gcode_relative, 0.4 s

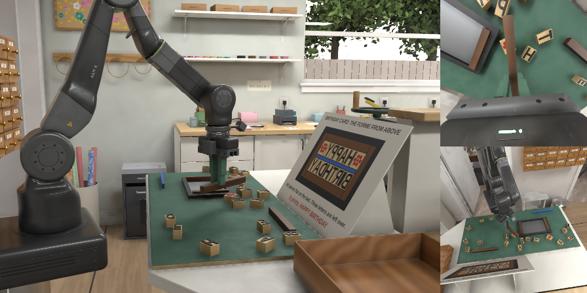R 484 -79 86, 0 0 -100, 33 -95 0, 16. Camera -27 -1054 355, 46 87 -16, 88 -47 0

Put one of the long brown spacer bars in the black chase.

G91 G1 X56.2 Y94.3 Z-2.5 A-0.2 B0.0 C32.8 S9.3
